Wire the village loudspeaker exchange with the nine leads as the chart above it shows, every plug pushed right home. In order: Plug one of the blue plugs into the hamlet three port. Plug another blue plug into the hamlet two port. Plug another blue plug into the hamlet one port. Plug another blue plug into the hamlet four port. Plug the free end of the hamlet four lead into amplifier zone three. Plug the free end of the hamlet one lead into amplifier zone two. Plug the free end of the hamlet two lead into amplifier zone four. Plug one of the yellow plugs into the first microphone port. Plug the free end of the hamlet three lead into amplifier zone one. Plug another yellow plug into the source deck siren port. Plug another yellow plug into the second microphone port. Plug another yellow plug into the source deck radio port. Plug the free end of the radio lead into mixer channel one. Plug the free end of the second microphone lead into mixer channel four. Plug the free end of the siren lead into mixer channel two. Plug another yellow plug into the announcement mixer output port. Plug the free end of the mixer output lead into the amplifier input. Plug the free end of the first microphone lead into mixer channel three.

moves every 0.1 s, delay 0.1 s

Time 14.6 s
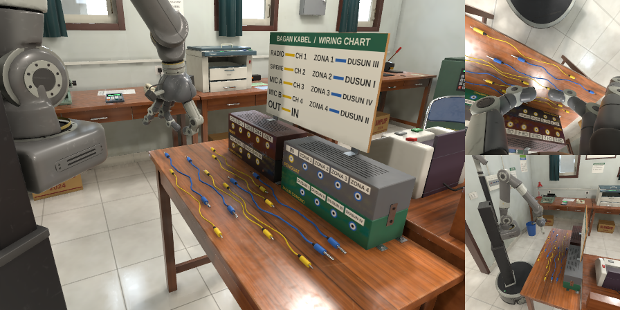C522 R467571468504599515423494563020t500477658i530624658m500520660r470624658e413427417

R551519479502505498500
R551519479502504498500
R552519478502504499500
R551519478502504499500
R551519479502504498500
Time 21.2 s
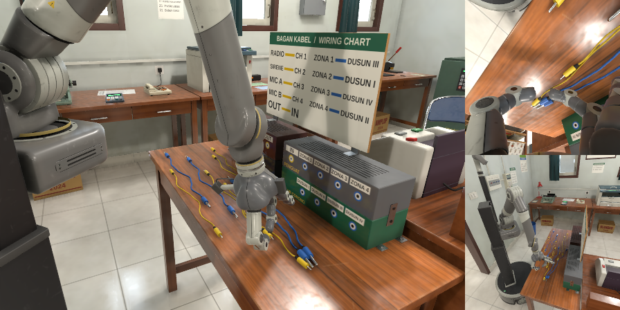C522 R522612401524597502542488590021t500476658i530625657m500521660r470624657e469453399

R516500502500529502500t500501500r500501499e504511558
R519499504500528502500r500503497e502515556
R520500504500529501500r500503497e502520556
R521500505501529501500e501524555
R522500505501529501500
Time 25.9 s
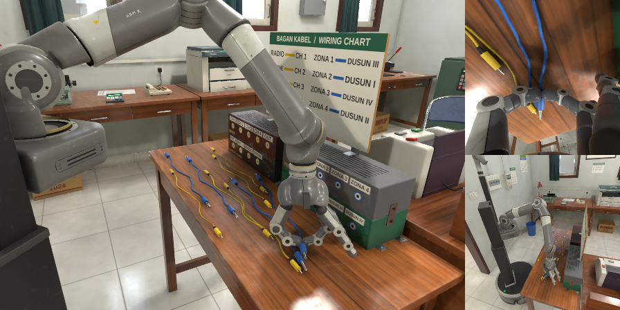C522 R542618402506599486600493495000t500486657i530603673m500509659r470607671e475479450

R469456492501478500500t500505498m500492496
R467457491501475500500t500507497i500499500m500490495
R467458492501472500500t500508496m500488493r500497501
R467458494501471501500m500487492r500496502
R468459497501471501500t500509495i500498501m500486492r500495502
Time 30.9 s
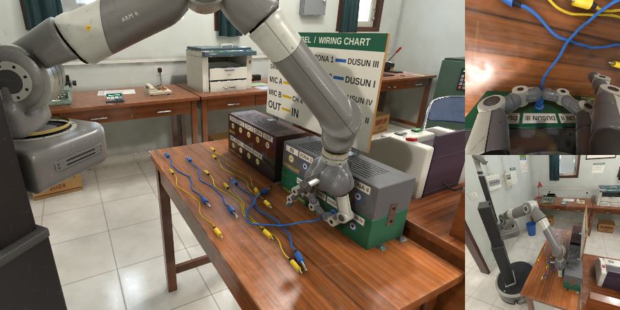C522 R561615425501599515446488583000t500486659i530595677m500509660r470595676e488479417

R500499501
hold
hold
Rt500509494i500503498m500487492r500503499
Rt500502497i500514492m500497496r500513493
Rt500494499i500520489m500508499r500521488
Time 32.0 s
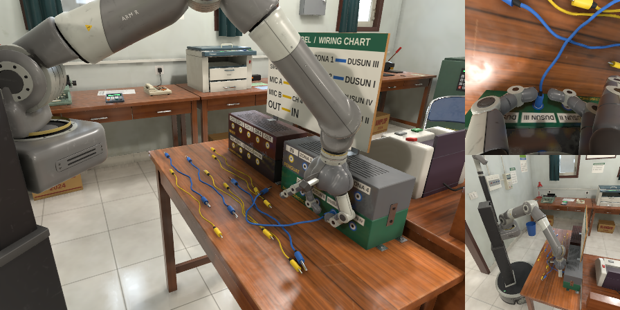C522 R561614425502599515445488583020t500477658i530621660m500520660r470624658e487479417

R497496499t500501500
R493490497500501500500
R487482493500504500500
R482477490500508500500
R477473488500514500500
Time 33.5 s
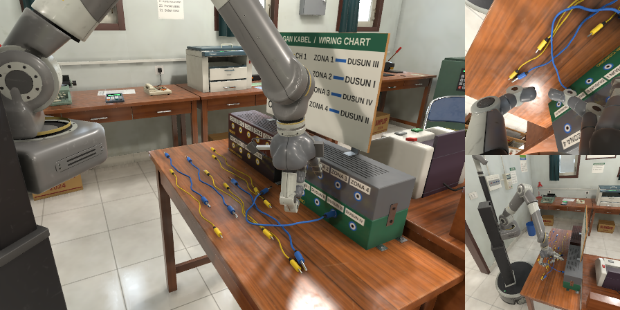C522 R538594409515599504545489589020t500477658i530625657m500520660r470625657e465452426

R498511490499530501500
R500515490499531501500e508521528
R503520491498530500500e511527530
R504524493498528500500e513531527
R504526492499526500500
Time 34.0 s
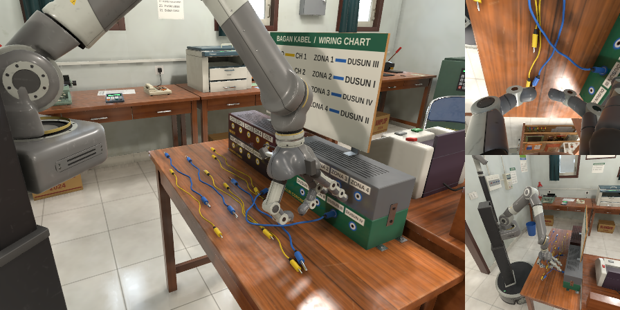C522 R538603402513599492590492543020t500477658i530625657m500520660r470625657e470465443

R503523493499521500500
R502516495499514500500
R501509497499508500500
R500505498500504500500
hold
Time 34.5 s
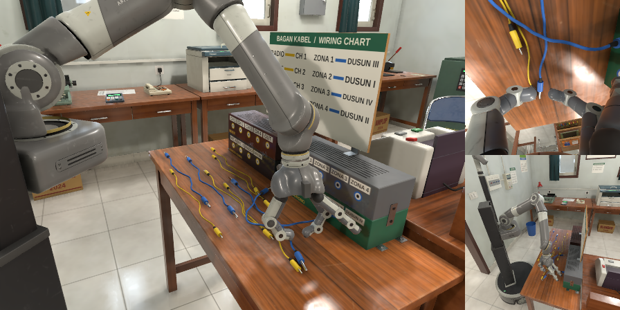C522 R539612399509599487599493514020t500477658i530625657m500520660r470625657e474475448

hold
hold
R499510501
R499520501
R499522501499500500500
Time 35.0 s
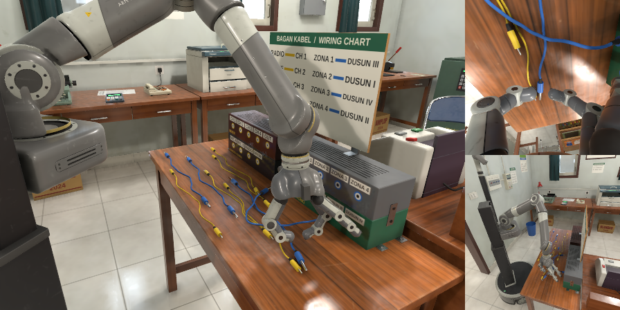C522 R539614399509599487599493514020t500477658i530625657m500520660r470625657e475476447

R500518500
R499513500
R500508499
R500504500
R500502501
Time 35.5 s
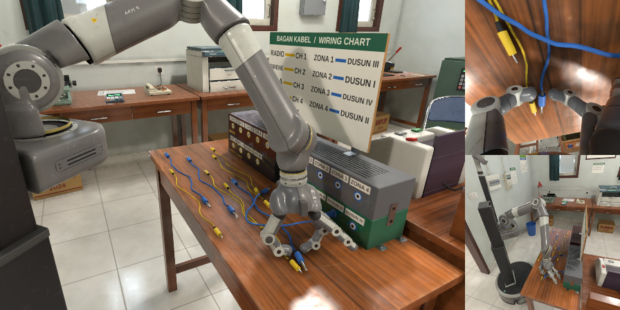C522 R539623399509599486599493514020t500477658i530625657m500520660r470625657e478482447

hold
hold
hold
hold
R501501500t500504500m500495500
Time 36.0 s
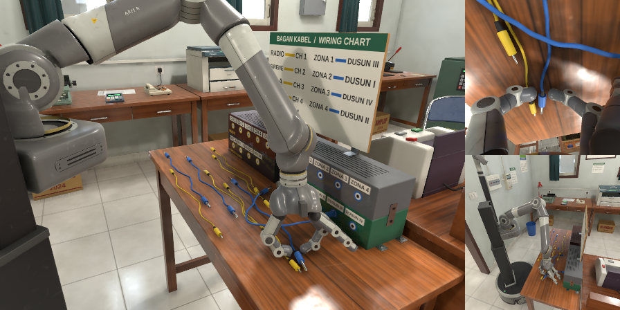C522 R539623399509599486599493514019t500478658i530625657m500520660r470625657e478482447

R501501499
Rm500495500
Rt500504500m500495500
Rm500495500
Rt500503500m500495500
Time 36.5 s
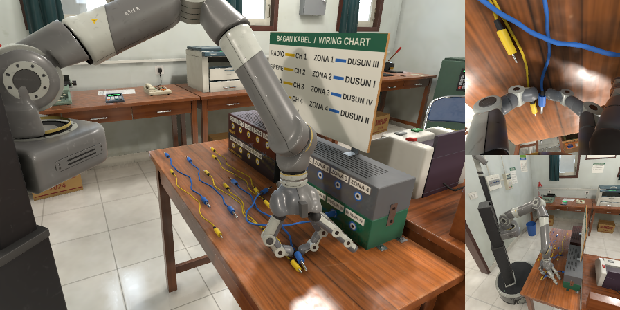C522 R539623399509599486599493514010t500481658i530625657m500514660r470625657e478482447

Rt500504500m500495500
Rt500504500m500495500
Rt500501499m500497498r500499501
Rt500505497i500495505m500491494r500494505
R501497500500499500500t500509495i500493506m500486491r500493506
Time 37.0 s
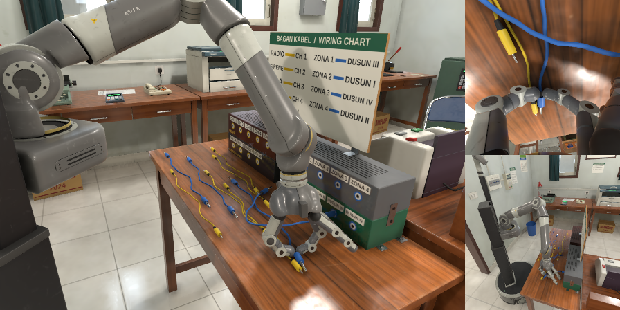C522 R539623399509599486599493514003t500483658i530625657m500510660r470625657e478482447

R500492500t500510495i500493506m500486492r500493506
R500489501500498500500i500492506r500492506
R498486502501496500500t500506497i500492506m500491495r500492506
R493474508501487500500t500504498i500492506m500494497r500492506
R488464514501478500500t500503499i500494504m500496499r500493505e477460492
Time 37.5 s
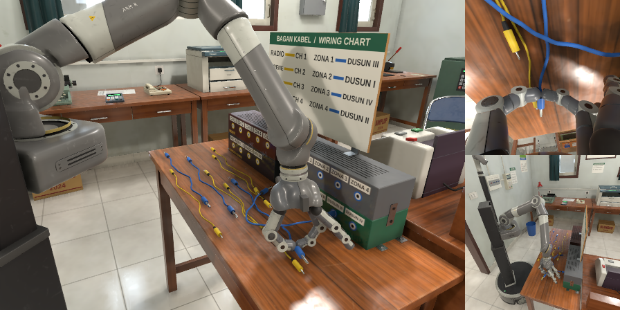C522 R538617400509599488598493521000t500484658i530613666m500508659r470613666e475474445

R484466520501473500500i500498501r500497501e476459488
R482476523502470500500i500501499m500495498r500501499e479464483
R482483523502469500500e482469480
R482486522501470501500i500503498r500504497
R485486521501470501500r500503498
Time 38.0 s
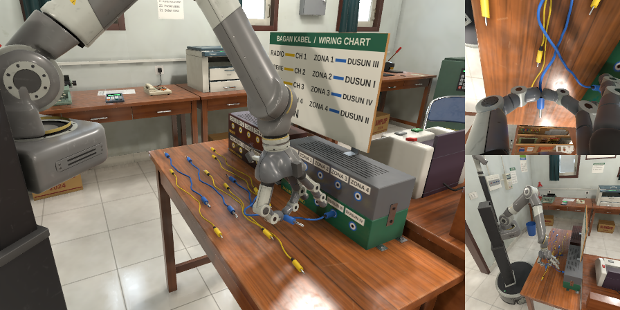C522 R530604410515599496576491564001t500484658i530611668m500508660r470610668e465457438

R489489519502470501500t500504498
R499493514502470502500
R508497511502470502500
R516503512502470502500
R520509514501470502500
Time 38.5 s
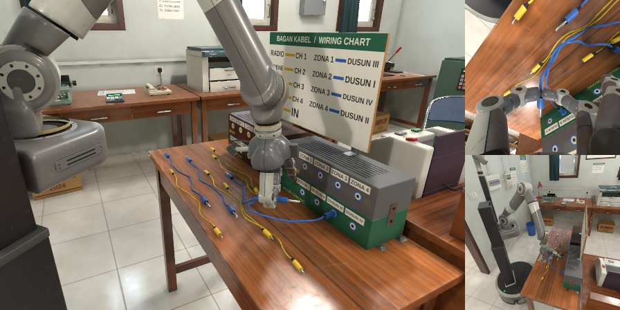C522 R527598420512599507528490596001t500484658i530612667m500508660r470613666e462450427

R520515518501470501500
R519519521502471501500e523523497
R519523520501473501500e525528500
R520526518501477501500e525530499
R517522513501484501500
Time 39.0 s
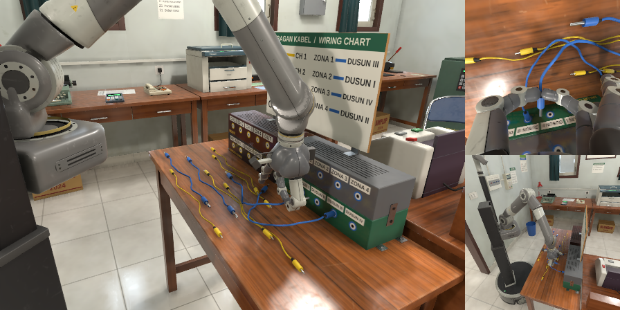C522 R539609431502599513467489594001t500484658i530612667m500508660r470613666e477465424

R512515507500491500500
R506508504500496499500
R502503502
hold
R500500500
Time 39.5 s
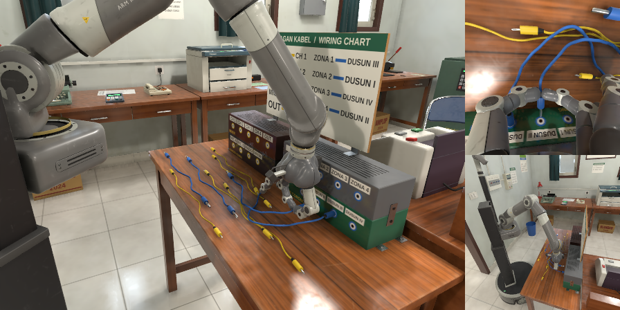C522 R544615434500599513456488589001t500484658i530612667m500508660r470613666e481470424

hold
hold
hold
hold
hold
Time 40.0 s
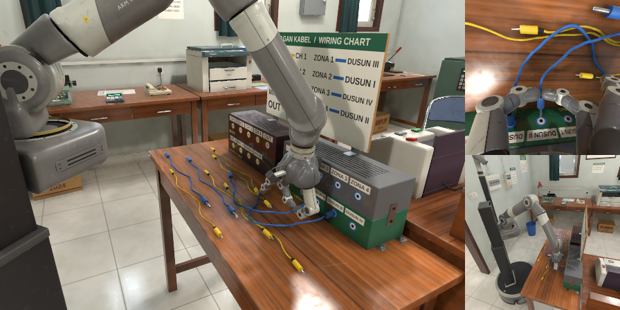C522 R544615434500599513456488589001t500484658i530612667m500508660r470613666e481470424

R504499503500500502500
R508499506499500503500
R508499506
R505500504
R504500502
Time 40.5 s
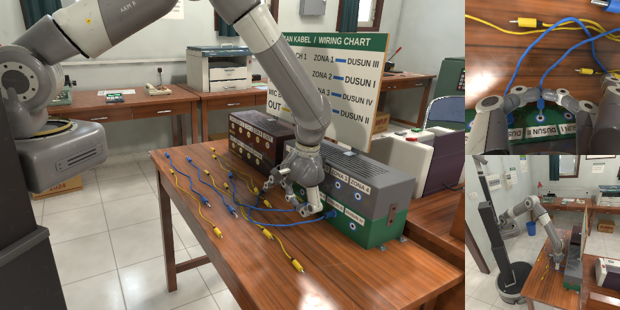C522 R546615436497599512456488589001t500484658i530612667m500508660r470613666e482473426

R504500502
R504500502
R505499502
R505499503500498499500
R505500504501496498500
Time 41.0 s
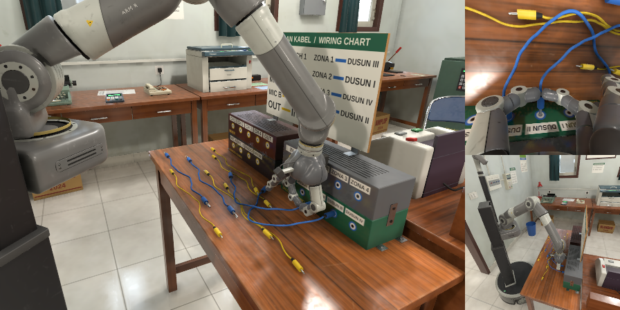C522 R549615437497599512456488589001t500484658i530612667m500508660r470613666e483475427

R506500504502494496500
R507499505503492495500
R508498505503493496500
R509497505502496497500
R510497506
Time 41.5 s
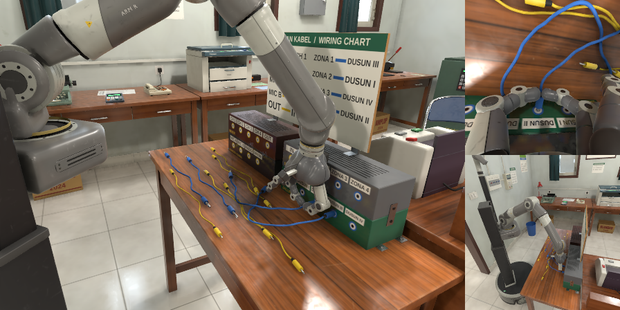C522 R551615438501599516446487583001t500484658i530612667m500508660r470613666e483474423

R512497508
R511498507
R509498506
R508497505
hold
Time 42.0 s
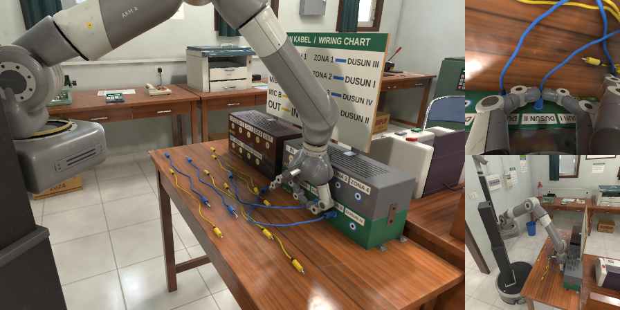C522 R553615440502599516446487583001t500484658i530612667m500508660r470613666e484476424

R504498503
R501499502
R500499501
hold
hold
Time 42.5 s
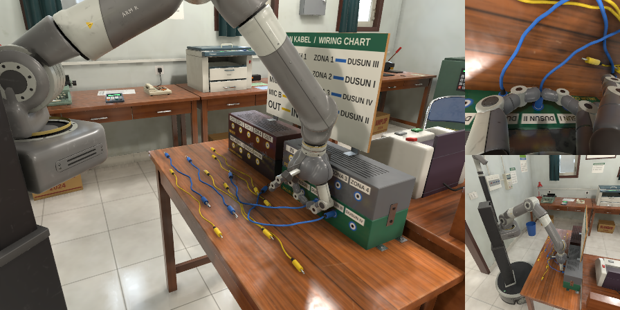C522 R553615440503599516445488583000t500484659i530612667m500508660r470613666e484475423

Ri500501499
Rt500501498i500504497m500499498r500503498
Rt500497499i500509493m500507499r500508494
Rt500494500i500511491m500512500r500511492
Rt500493501m500512501
Rt500493501i500505496
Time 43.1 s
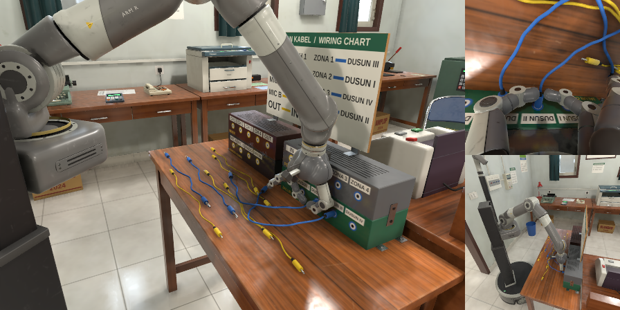C522 R553615440503599516445488583013t500481658i530623658m500517660r470624658e484475423

Rr500501499
Rt500498499m500501500r500502498
R499499500t500501500
R496493498500501500500t500501500
R490487496500503500500
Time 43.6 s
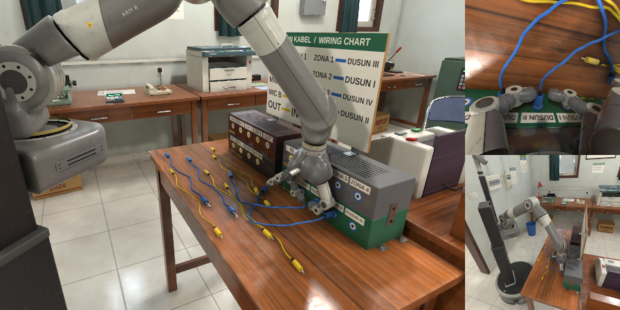C522 R553614440503599516445488583020t500477658i530625657m500520660r470623659e484475423

R480480494500511500500
R471477495500519500500
R467483499499525499500
R467492504499528500500e474478522
R468497507499528500500
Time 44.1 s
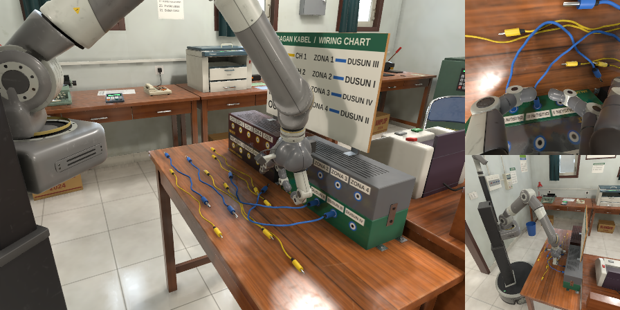C522 R540605438509599514475488596020t500477658i530625657m500520660r470623659e473461425

R469498509498528500500
R469499509498528500500
R469499510499528500500
R469500509499528500500
R470500509498528500500
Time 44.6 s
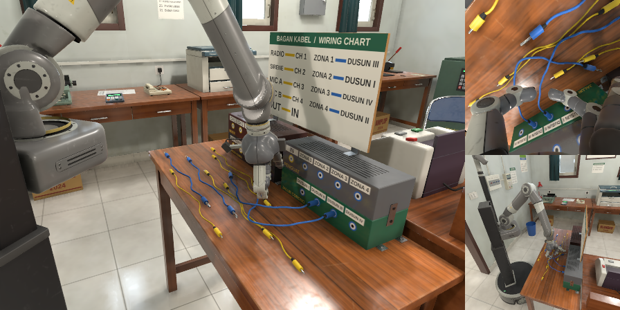C522 R521604444516599505534490593020t500477658i530625657m500520660r470623659e457453442

R470502510498528501500
R470505510499528501500
R472509508499528500500e473511538
R474512508498528500500e474516540
R478514508498525501500e479518534
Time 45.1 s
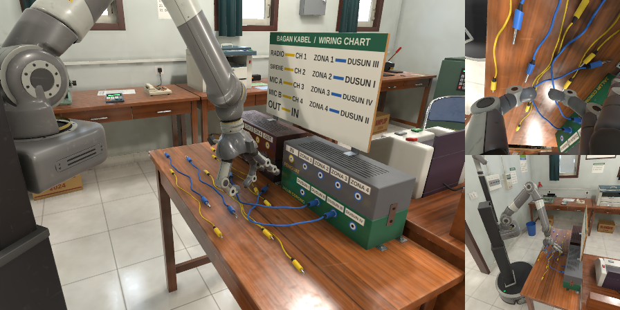C522 R507607448515599496575491566020t500477658i530625657m500520660r470623659e445454458

R482513506499521501500e484517526
R488510503500515500500e489513518
R492507503500509500500e493508511
Re497505506
R499501500500501501500
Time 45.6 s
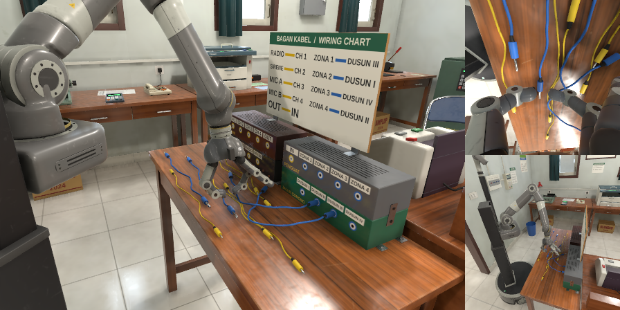C522 R499612450512599490591493540020t500477658i530625657m500520660r470623659e437462470

R499500500
R499500500500500500500
hold
R500500500
R500502500
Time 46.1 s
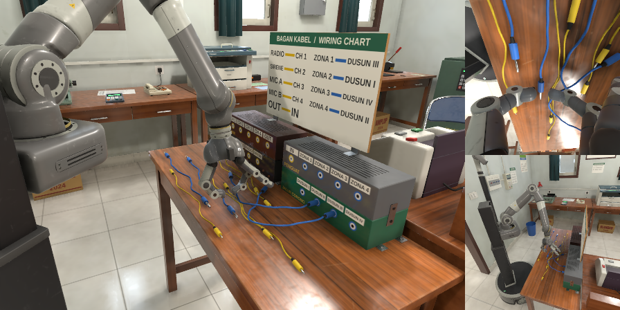C522 R499612450512599490592493540020t500477658i530625657m500520660r470623659e436462471

R500511500
R500520500499499500500
R501521499
R500517500
R500513500
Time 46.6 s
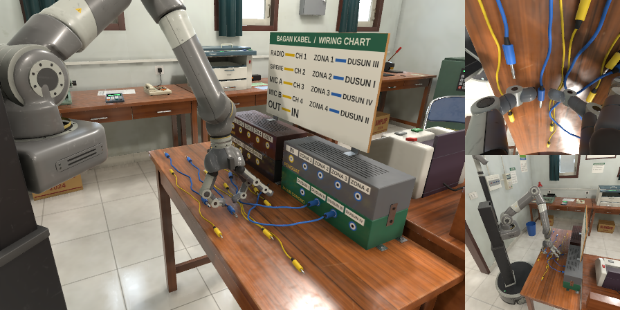C522 R499621450512599489591494540020t500477658i530625657m500520660r470623659e442468473

R500509500
R500505500
hold
hold
hold
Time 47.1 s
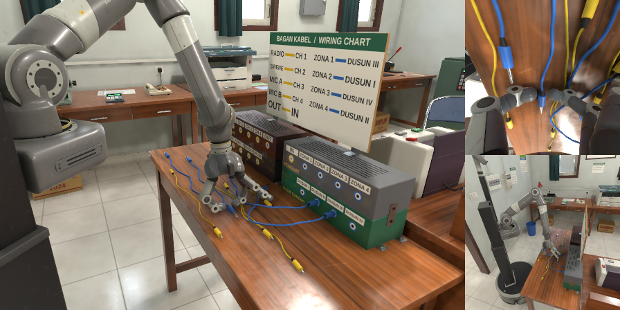C522 R499623450512599489591493541019t500478657i530625657m500520660r470623659e444469472

hold
hold
Rt500502501m500497500r500502498
Rt500504501m500495500
hold
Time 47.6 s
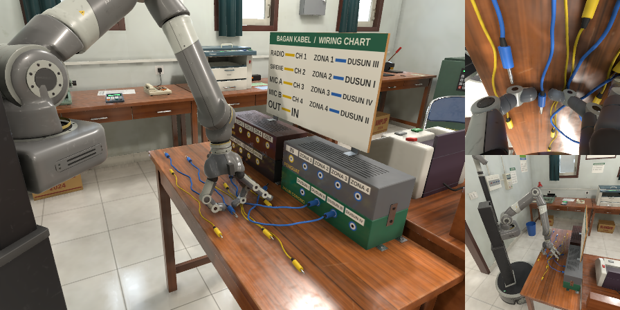C522 R499623450512599489591493541016t500479658i530625657m500518660r470622659e444469472

Rt500504500m500495500
Rt500503500m500495500
Rt500503500m500495500
Rt500503500m500495500
Rt500499500m500498499
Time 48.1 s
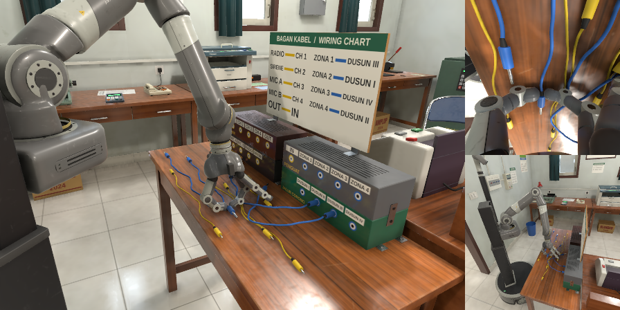C522 R499623450512599489591493540005t500483657i530625657m500512660r470622660e444469472

Rt500503498i500497503m500493496r500500499
Rt500507496i500493506m500488493r500497503
Rt500509496m500486492r500493506
R500497500500499500500i500492507r500493506
R499492500t500509496i500492506r500492506
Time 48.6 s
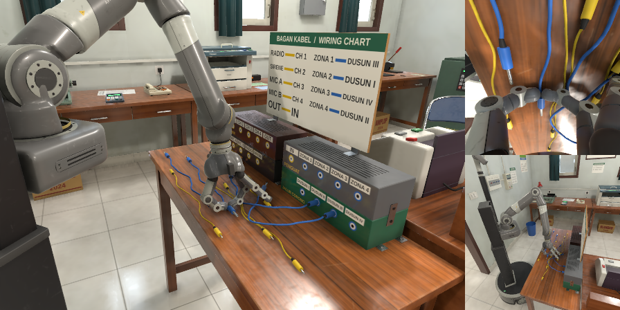C522 R499623451513599490591493541001t500484657i530621660m500508658r470616664e444468472

R499490500500499501500i500492506r500493505
R499488501500497500500t500506497i500492506m500492496r500496503
R499474505500491500500t500503499i500492505m500496499
R499457507501485500500i500492505r500503498
R502448505501479500500i500496502r500505497
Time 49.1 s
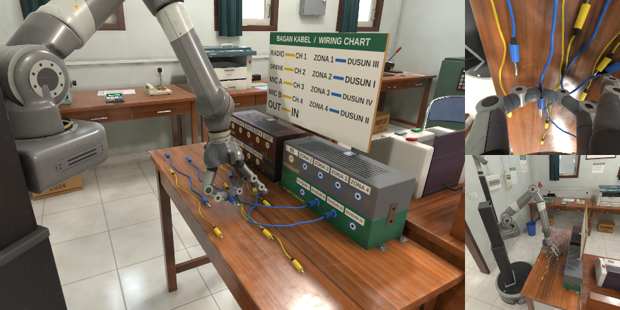C522 R499613452513599492586492550001t500484658i530609669m500509659r470608670e440463469

R506448499501475501500i500497501r500505496
R515452488501472501500i500501499r500505496
R522459476501472501500i500503498r500506496e505473456
R527472469501474501500i500505497r500507495e514484463
R529484467501476501500i500505497r500507495e522493469
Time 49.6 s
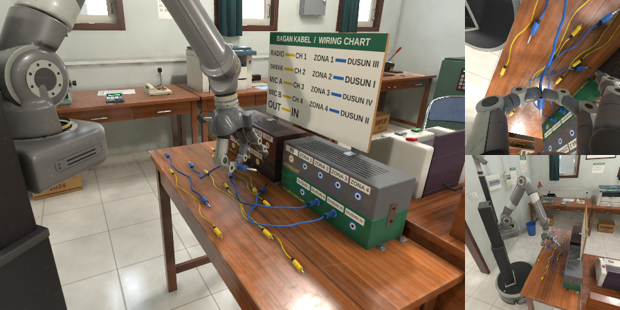C522 R507586444514599503548491587001t500484658i530609669m500509659r470614666e435441445

R530495469501477502500i500504498r500504497e529500473
R530505474501478501500i500503498e534508478
R530514479501478501500e537513483
R528524493501475501500
R525534508501473501500
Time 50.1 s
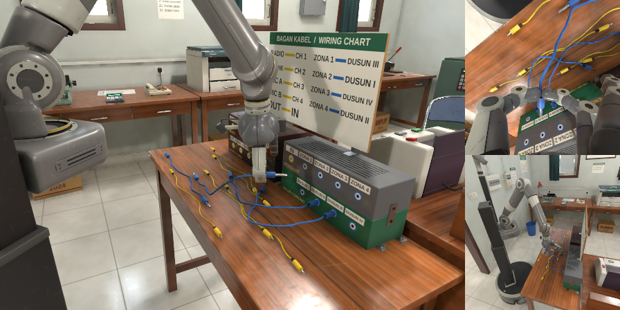C522 R522589432509599509510490599001t500484658i530612666m500509659r470617663e450444435

R521539522501473501500
R516539531501474501500
R515535531501478500500
R517530526501484500500
R514521517501489500500
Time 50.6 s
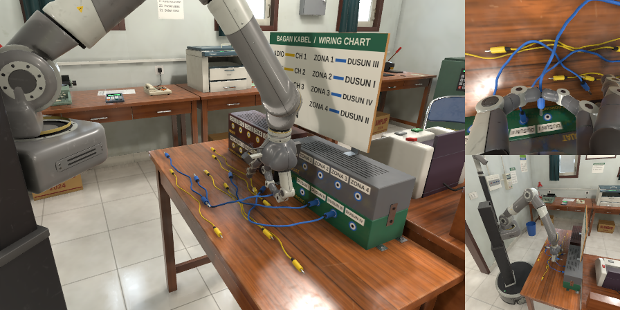C522 R533611446500599513461488592001t500484658i530613666m500509659r470618663e472465436

R510513511501494499500
R505506505500497499500
R502502502
Ri500498501r500499500
Ri500496503r500498501
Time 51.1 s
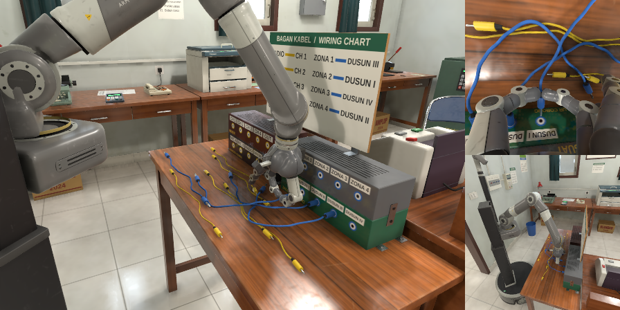C522 R536615449500599513455488589001t500484658i530613666m500509659r470617663e475469437

Ri500495503r500498502
Ri500495503r500494504
R500500501501500500500r500493505
R504500503501501499500r500495503e500502502
R508500505501502499500i500499501r500496502e500503504
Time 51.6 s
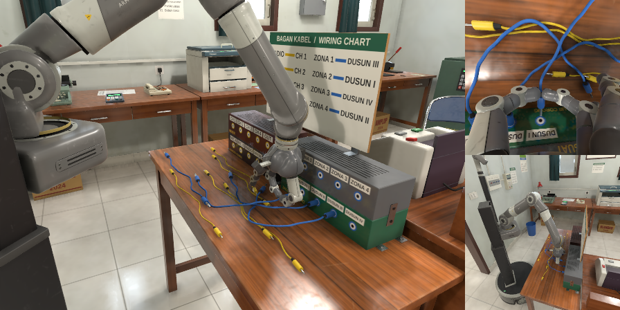C522 R537615449501599514456488589001t500484658i530607670m500509660r470610668e475469437

R507500505
R505500503i500499501r500496502
R504500502500500499500
R505499502
R505499503
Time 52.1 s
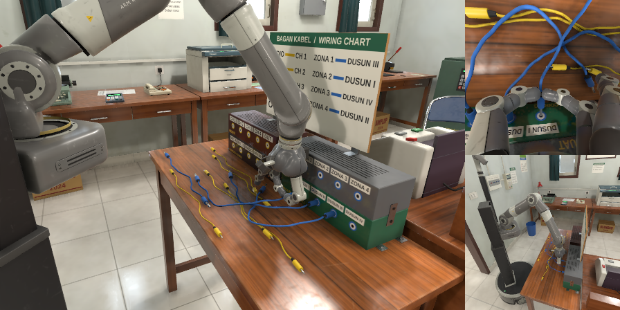C522 R540615451501599514457488589001t500484658i530606671m500509660r470606670e476471438

R505500503
R505500503501498500500
R505500503501496499500
R506499504501494498500
R507499505501492498500i500501499r500501500
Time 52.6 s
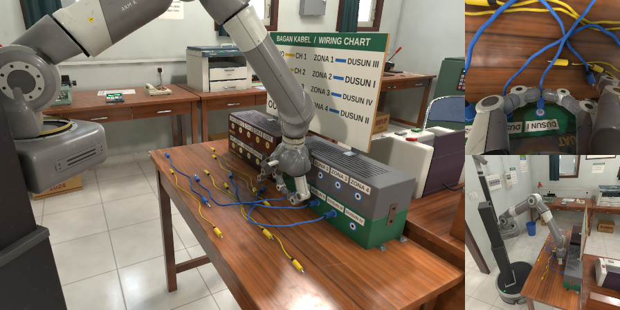C522 R543615452502599515453487588001t500484658i530606671m500509660r470605671e477472437

R508499505501492498500i500503498r500503499
R508498505501495498500i500504498r500504498
R509497507i500504497r500504497
R511498508t500505497m500494497
R511498507i500501499m500493497r500501499
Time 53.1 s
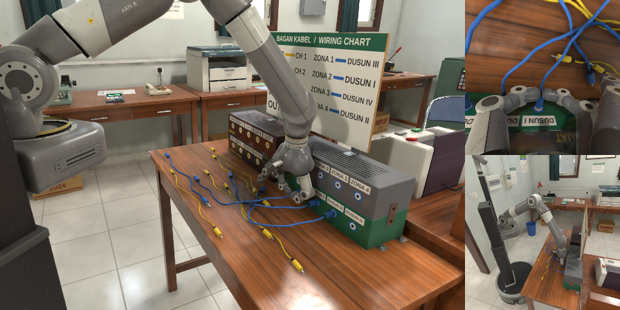C522 R546615454503599517446487583002t500484659i530609668m500509660r470610668e479473436

R510498506t500506496i500500501r500499501
Rt500507496i500498502m500492496r500498502
Ri500496502m500491495r500497502
R503499503t500508496i500497502m500490495r500496502
R500500502t500508495i500496502
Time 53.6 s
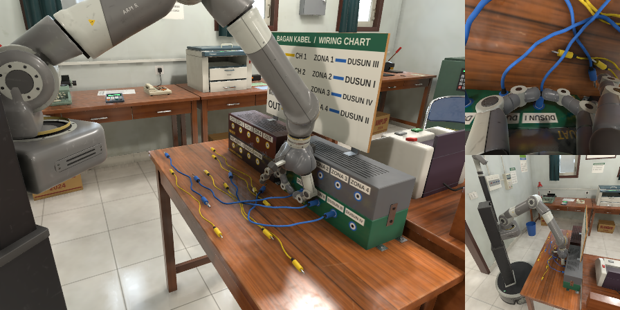C522 R547615455503599517446487583002t500484659i530607670m500509660r470608670e479474436

R499500501i500496502m500489494r500496502
Rt500509495i500495503m500488494r500496502
Rt500510494i500495502m500488493r500495503
Ri500495502m500487493r500495503
Ri500496502r500496502
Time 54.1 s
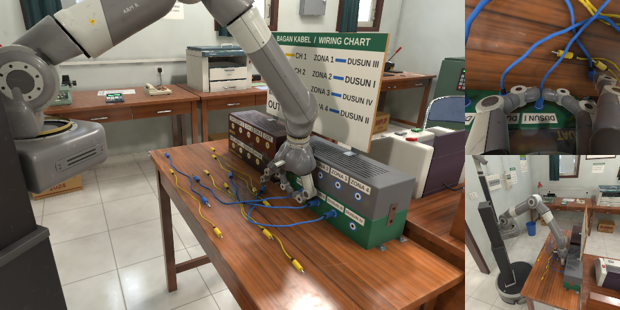C522 R547615455503599517446488583001t500484659i530601673m500508660r470602673e479473436

Rt500507495i500504498m500492495r500503498
Rt500500498i500513493m500502498r500515491
Rt500495500i500521487m500510500r500519488
Rt500494500i500519487m500512501r500520486
Rt500493500i500514489m500511502r500513490
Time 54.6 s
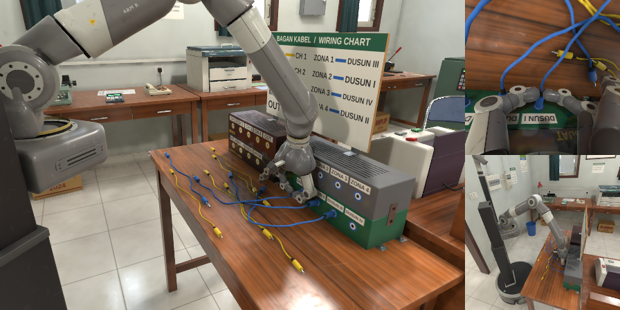C522 R546615455503599517446487583011t500481659i530618662m500515659r470617663e479473436

Rm500505501
Rt500498499
R499499500t500500499i500505496
R496494498t500501500
R492487496500502500500
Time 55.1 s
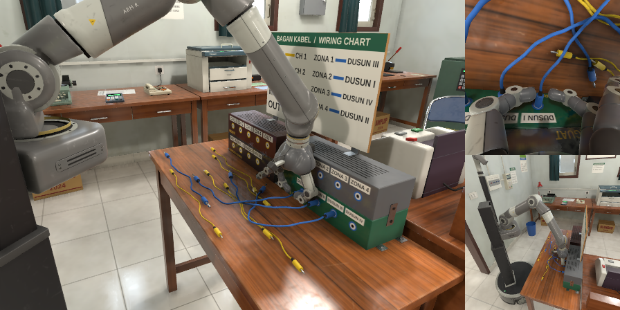C522 R546614455503599517445487583020t500477658i530624658m500520660r470624657e478472436

R482479494500508500500i500501499
R472473494500514500500
R464476498499521500500e467468512
R461484501499526500500e464473519
R460493506499528500500e465480521
